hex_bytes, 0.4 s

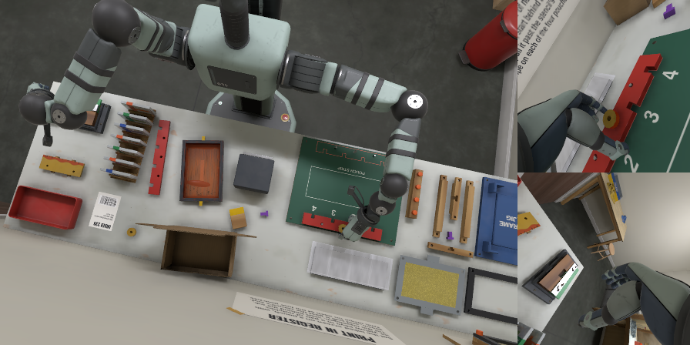R -555 829 336, 13 93 33, -92 -1 39, 70, tips 13 -2 104, 17 81 106, 3 81 106, -10 81 102. L 294 1060 -17, 0 100 1, 53 -1 85, 41, tips 13 2 104, 13 -66 106, 5 -36 62, -8 -34 55. Base. Camera 1097, 1 99 16, 100 -1 0

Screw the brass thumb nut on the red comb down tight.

82655E7FA7BA8A579020680080080080080080080080080080080080081B8026748068056BCAC37CF6808418008008008008008008008008007FC8017FB
